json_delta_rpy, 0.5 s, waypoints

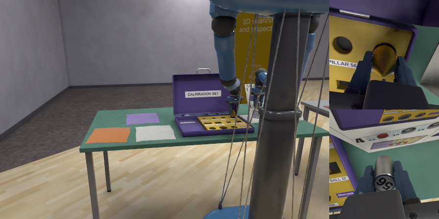R 450 -216 142, 0 0 -100, -1 -100 0, 32. L 519 -65 66, 0 0 -100, 1 -100 0, 37. Base. Camera -1066 653 594, 95 -12 -29, -13 -99 -1

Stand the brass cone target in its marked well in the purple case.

{"right": {"position": {"x": -0.3, "y": 0.3, "z": 1.3}, "grip": 0.00}, "left": {"position": {"x": -0.6, "y": -0.2, "z": -6.1}, "rotation": {"roll": -0.3, "pitch": -0.3, "yaw": 0.0}, "grip": 0.29}, "base": {"forward": 0.0, "left": -0.1, "turn_left": 0.0}}
